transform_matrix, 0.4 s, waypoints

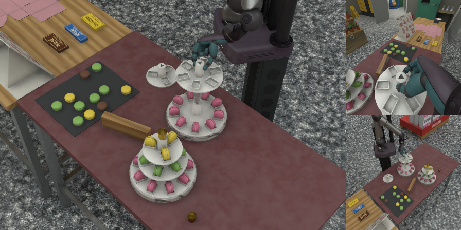R 294 266 287, 40 37 -84, 68 -74 0, 15, tips 15 26 124, 15 66 125, 7 45 62, -10 43 56, -22 41 51. Base. Camera 665 1454 1439, -15 -64 -75, -98 22 1
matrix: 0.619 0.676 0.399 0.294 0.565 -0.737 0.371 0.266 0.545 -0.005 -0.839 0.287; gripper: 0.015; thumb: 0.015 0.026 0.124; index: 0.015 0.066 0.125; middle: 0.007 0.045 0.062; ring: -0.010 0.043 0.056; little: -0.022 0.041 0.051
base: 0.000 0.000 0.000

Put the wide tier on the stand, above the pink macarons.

matrix: 0.621 0.665 0.414 0.295 0.559 -0.747 0.361 0.266 0.549 0.007 -0.836 0.277; gripper: 0.000; thumb: 0.017 0.052 0.115; index: 0.019 0.040 0.116; ring: -0.010 0.043 0.055; little: -0.021 0.041 0.051
